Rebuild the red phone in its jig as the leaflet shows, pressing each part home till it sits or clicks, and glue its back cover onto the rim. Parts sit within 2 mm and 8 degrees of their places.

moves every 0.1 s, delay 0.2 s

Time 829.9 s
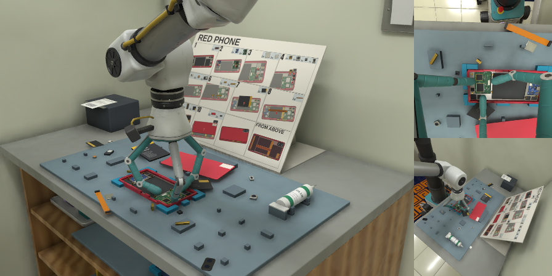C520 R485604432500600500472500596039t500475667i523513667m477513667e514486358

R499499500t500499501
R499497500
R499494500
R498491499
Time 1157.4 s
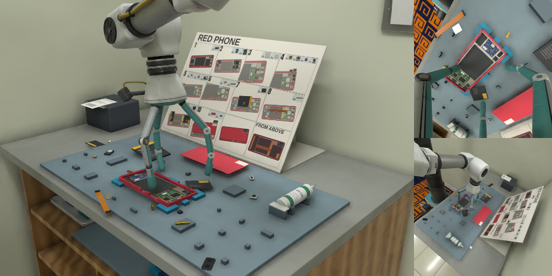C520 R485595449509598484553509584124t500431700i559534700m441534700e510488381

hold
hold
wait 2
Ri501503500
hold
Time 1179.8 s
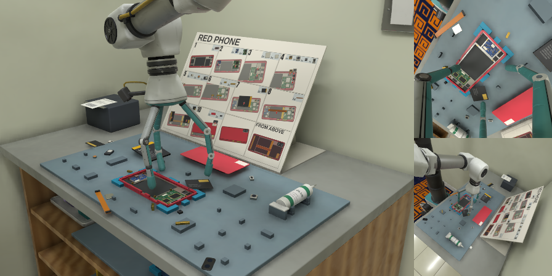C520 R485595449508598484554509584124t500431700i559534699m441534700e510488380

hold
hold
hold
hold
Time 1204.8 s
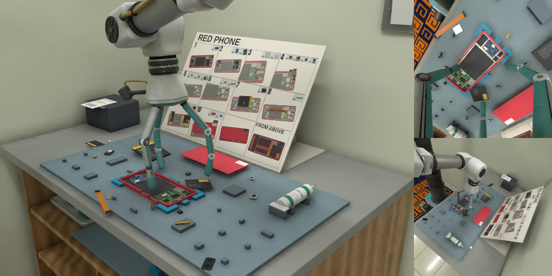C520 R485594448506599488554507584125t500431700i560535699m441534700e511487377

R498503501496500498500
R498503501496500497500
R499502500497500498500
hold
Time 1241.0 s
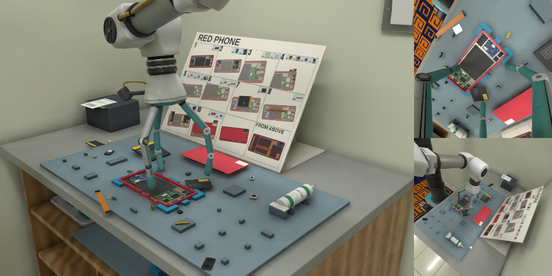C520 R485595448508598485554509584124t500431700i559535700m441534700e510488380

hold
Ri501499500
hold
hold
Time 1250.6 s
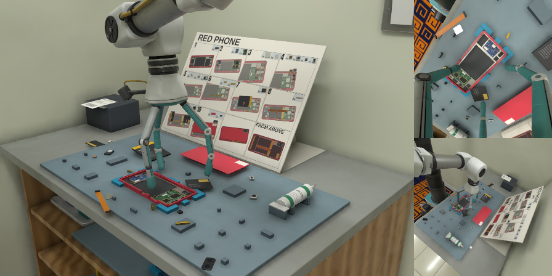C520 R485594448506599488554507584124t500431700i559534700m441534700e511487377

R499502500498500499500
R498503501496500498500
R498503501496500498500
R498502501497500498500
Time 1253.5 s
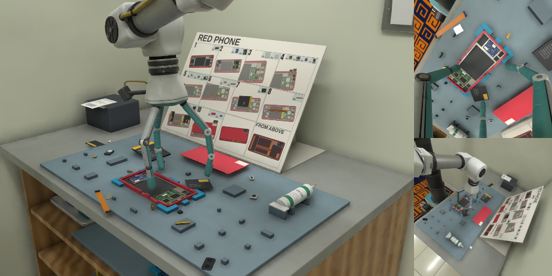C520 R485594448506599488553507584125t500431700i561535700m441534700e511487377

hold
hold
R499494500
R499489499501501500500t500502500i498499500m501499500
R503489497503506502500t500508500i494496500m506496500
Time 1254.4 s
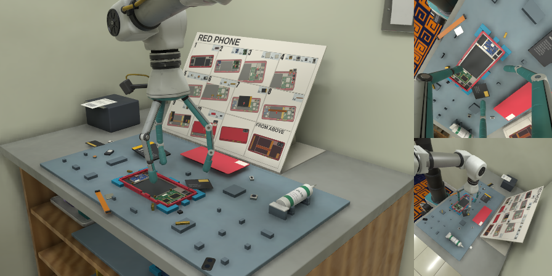C520 R486591448504599490558506581110t500439700i553531700m447531700e512486373

R512501491507518507500t500506499i493496499m507496499
R512501490506518507500t500502500i498499500m501499500
R512501490506519508500t500504500i497498500m504498500
R512501490506519508500t500504500i495497500m505497500
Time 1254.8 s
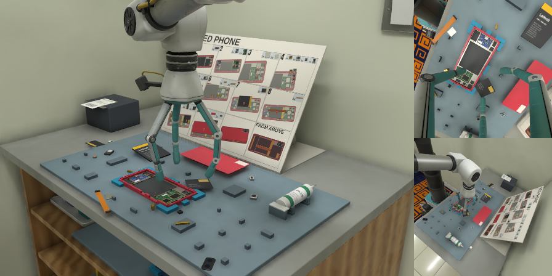C520 R490591445496600499573504568093t500447700i546526700m454527700e515485363

R511502490506517508500t500501500i499500500m502499500
R508504493504512506500
R504507496
R500509499
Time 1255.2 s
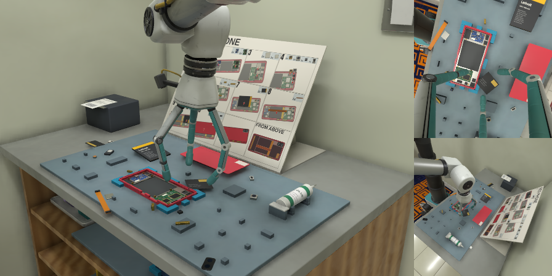C520 R494591443487599507585507551081t500453699i540523699m459524700e515484352

R498510500
hold
hold
hold
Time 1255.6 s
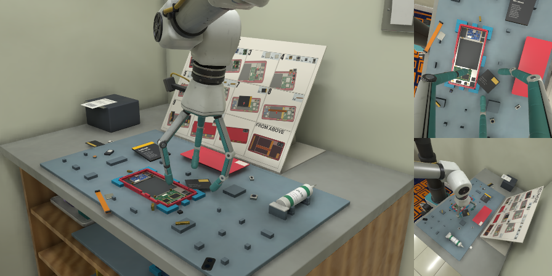C520 R495594442485598510588509547084t500452700i542525699m458524700e515485350

hold
hold
hold
R499501500
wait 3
R498501499
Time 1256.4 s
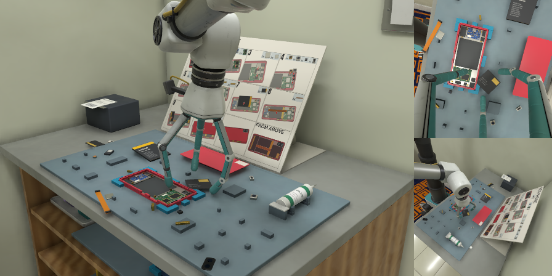C520 R495595442485598510588509547084t500452700i542525699m458524700e515485350

R497501499
hold
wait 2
R497500507
R496500514
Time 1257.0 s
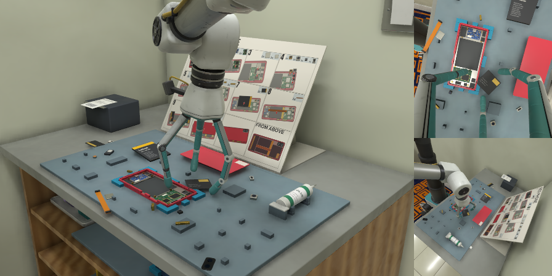C520 R495595442485598510588509547084t500452700i542525699m458524700e514486350

R496500514
R497501507
R499500495
R501500487m504501500
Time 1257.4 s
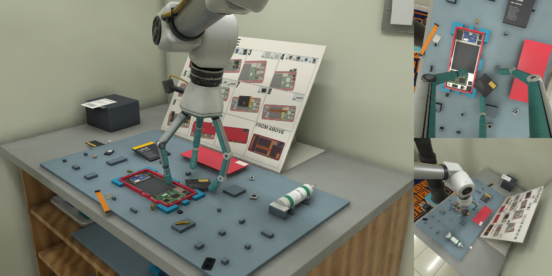C520 R494595445485598509588509547086t500452700i542525699m455524700e514486353

R501501487
R499501491
Rm500499500
R499500500
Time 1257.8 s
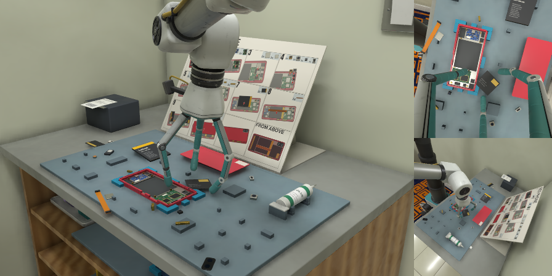C520 R495595442485598510588509547085t500452700i542525699m458525700e514486351

R497500507
R496500514e500501518
R496500513
R497501507
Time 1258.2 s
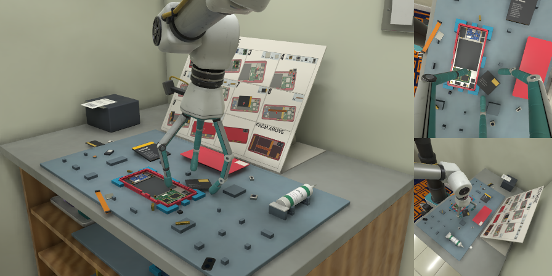C520 R495595443485598510588509547084t500452700i542525699m458524700e514486351

R499500495
R501500487m504501500
R501500487
R500501491
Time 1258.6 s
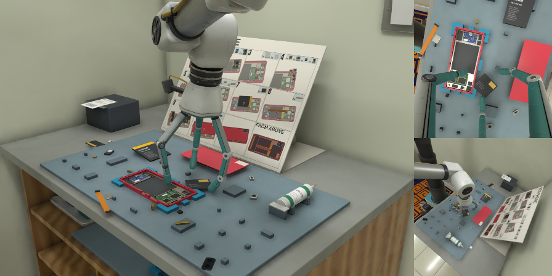C520 R494595445485598509588509547085t500452700i542525699m456524700e514486354

Rm499500500
R498501500m499500500
R497500507
R496500513
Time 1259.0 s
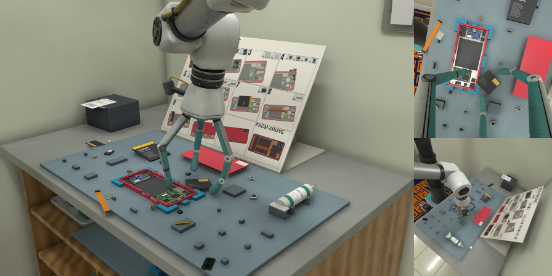C520 R495595442485598510588509547084t500452700i542525699m458524700e515485351

R496500513
R497500507
R499500496
R501500487m504500500
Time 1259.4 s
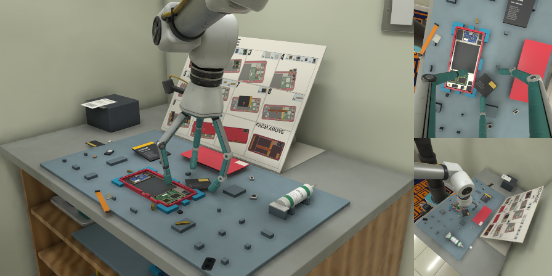C520 R494595445485598509588509547086t500452700i542525699m455524700e514486353

R501501486m504500500
hold
Rm500500499
R498500501m499500500
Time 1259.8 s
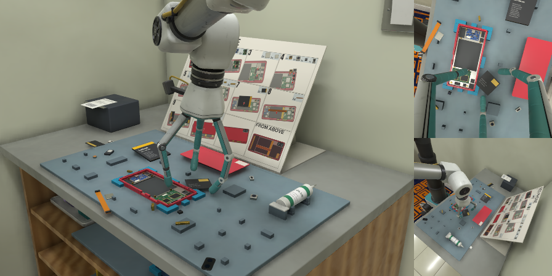C520 R495595442485598510588509547084t500452700i542525699m458524700e514486351

R497500507m499500500
R496500513
R496500513
R497500507
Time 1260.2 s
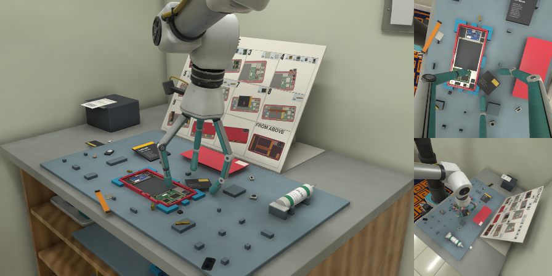C520 R495595443485598510588509547085t500452700i542525699m457524699e515486351

R499500495
R501501487m504501500
R501501486m504501500
Rm501500500
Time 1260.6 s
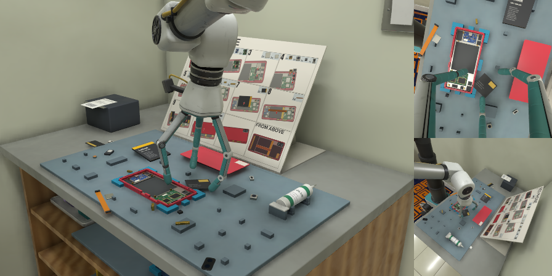C520 R495595445485598509588509547085t500452700i542525699m456524699e514486353

hold
R498501500
R497501507
R496500513
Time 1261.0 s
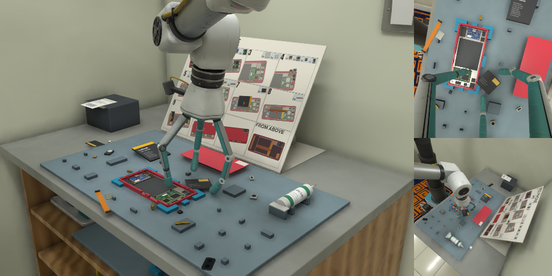C520 R495595442485598510588509547084t500452700i542525699m458525699e514486350

R496500513
R497500507
R498500496
R501500487
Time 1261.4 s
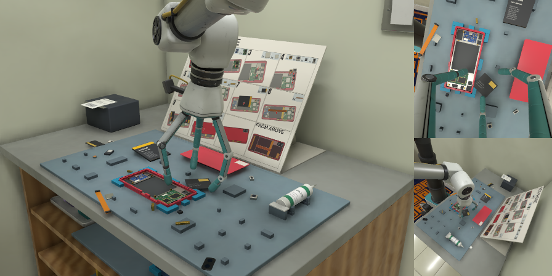C520 R494595445485598509588509547086t500452700i542525699m455524699e514486353

R501501486m504500500
Rm501500500
hold
hold
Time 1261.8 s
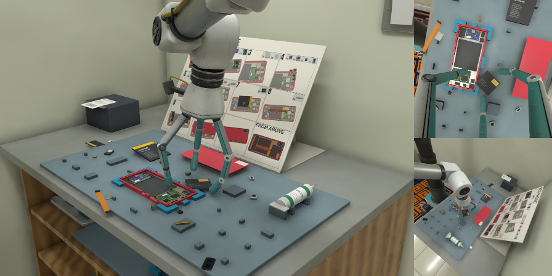C520 R495595442485598510588509547084t500452700i542525699m458524699e514486351

R498500500
Re501498506
hold
hold
hold
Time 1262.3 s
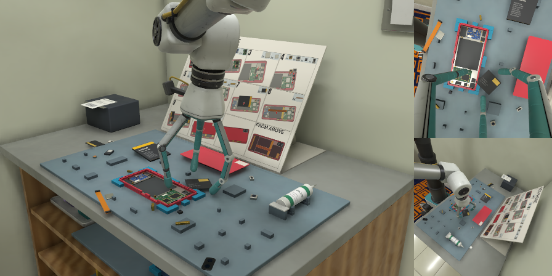C520 R495595442485598510588509547084t500452700i542525699m458524699e514486350

hold
R499495499
R499491499
hold
R498495500
hold
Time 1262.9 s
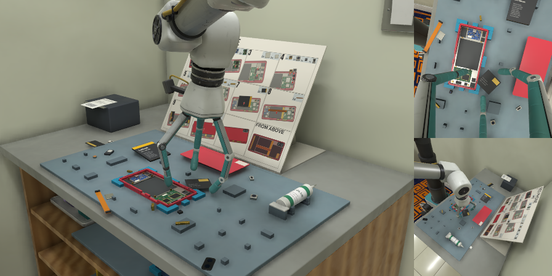C520 R495594442485598510588509547084t500452700i542525699m458524699e515485350

hold
hold
hold
R494500502501495498500t500494500i505503500m495503500
R490500504502489496500t500489500i510505500m490505500
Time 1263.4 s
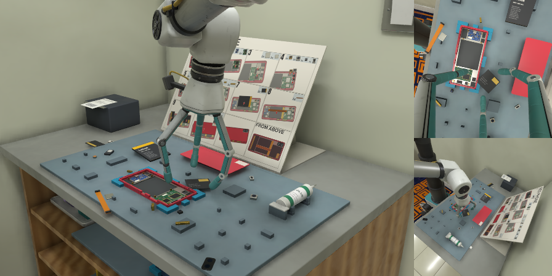C520 R495592442485598510588509547084t500452700i542525699m458524699e515484350

R487500506502484495500t500485500i513507500m486508500
R486500507502482495500t500486500i512507500m488507500
R486500507502482495500t500492500
R486500506502482495500
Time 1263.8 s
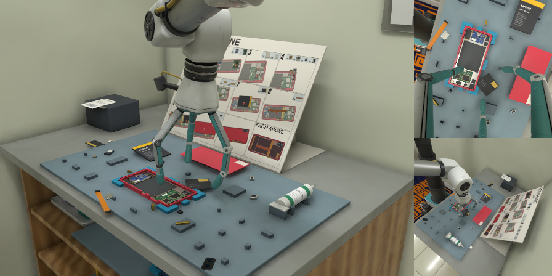C520 R493592443487599510582505557112t500437700i554531700m446531700e515485351

R486500506502482494500
R487500506502482494500
R486500507502482495500e500500514
R487500506502483495500
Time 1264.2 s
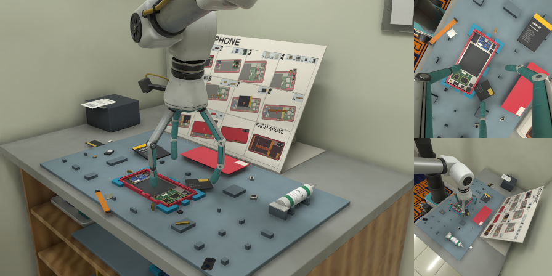C520 R489592446491599510568499573123t500432700i559534700m441534700e515486354

R490500505501488497500
R494500502
R497500501500498499500
hold
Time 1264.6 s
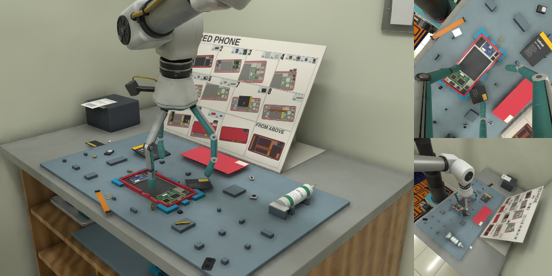C520 R485592448494599510554494584123t500432700i559534700m441534700e514486358

hold
hold
R498501499
R498503499501500499500
R498504499501500498500
